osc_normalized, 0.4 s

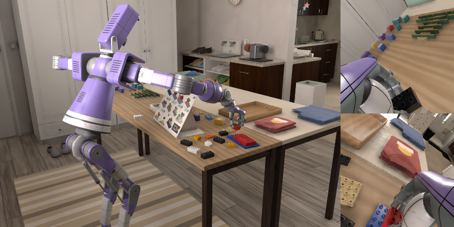R 515 -577 875, -1 0 -100, 91 -41 0, 26, tips 14 26 124, 24 67 125, 6 67 125, -10 44 55. L 398 524 965, 0 0 -100, -70 -71 0, 26, tips 15 -27 124, 24 -68 125, 6 -68 125, -10 -43 56. Base. Camera -979 -1483 1498, 69 66 -30, 69 -73 -3

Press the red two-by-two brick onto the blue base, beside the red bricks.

[-0.004, -0.011, -0.079, -0.007, -0.005, -0.007, 0.77, 0.000, 0.000, 0.000, 0.000, 0.000, 0.000, 0.000, 0.000, 0.000, 0.000, 0.000, 0.000, 0.000, 0.000, 0.000, 0.000, 0.000, 0.000, 0.78, 0.009, 0.006, 0.000, 0.000, 0.000, 0.000, 0.000, 0.000, 0.000, 0.000, 0.000, 0.000, 0.000, 0.000, 0.000]
